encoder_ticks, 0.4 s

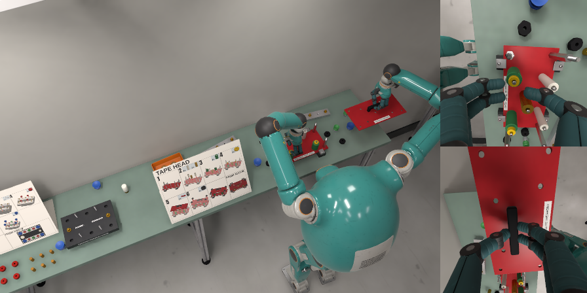R joints 105 98 -87 102 -72 90 25, 416 -430 1064, 0 0 -100, -100 0 0, 9, tips 0 -13 144, 12 12 146, -12 13 146. L joints 137 38 -123 109 -55 49 72, 398 42 973, 2 1 -100, 100 0 2, 27, tips 0 24 128, 12 -21 131, -12 -20 131. Torso joints 474. Base. Camera -490 720 2639, 52 -18 -83, -38 -93 -4
3240,3165,1058,3203,1224,3073,2330,9,0,-13,144,12,12,146,-12,13,146,3611,2478,648,3288,1420,2603,2866,27,0,24,128,12,-21,131,-12,-20,131,474,0,0,2048

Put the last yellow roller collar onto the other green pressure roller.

3246,3109,1077,3246,1231,3072,2431,0,0,24,119,12,-22,125,-12,-21,125,3663,2668,607,3396,1395,2657,2796,30,0,24,129,12,-24,131,-12,-23,131,474,0,0,2048
